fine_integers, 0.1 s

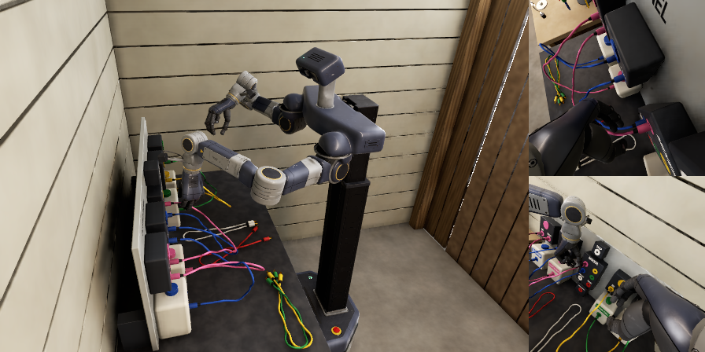R 425 -141 406, 17 22 -96, 95 23 22, 24, tips 15 27 124, 24 66 126, 6 66 125, -10 40 66, -21 39 60. L 598 106 262, 29 -54 -79, 11 -80 59, 20, tips 15 -29 124, 24 -64 125, 6 -64 125, -10 -40 66, -21 -39 59. Base. Camera 600 1242 1014, -22 -83 -51, -97 25 2
42541,-14076,40598,-19034,-24579,-4393,2378,1489,2745,12408,2374,6603,12566,630,6642,12540,-990,4040,6620,-2106,3873,5977,59770,10641,26208,24992,2626,3233,2022,1543,-2901,12418,2403,-6430,12519,591,-6416,12502,-1014,-4033,6608,-2143,-3876,5918,0,0,0

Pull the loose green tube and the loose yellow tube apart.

42510,-14046,40612,-19035,-24573,-4377,2402,1498,2725,12410,2372,6608,12564,628,6648,12537,-995,4053,6564,-2078,3865,5973,58930,11020,26698,25046,2599,3267,2016,1539,-2845,12418,2400,-6449,12524,603,-6464,12516,-1018,-4010,6609,-2111,-3877,5916,4,0,0
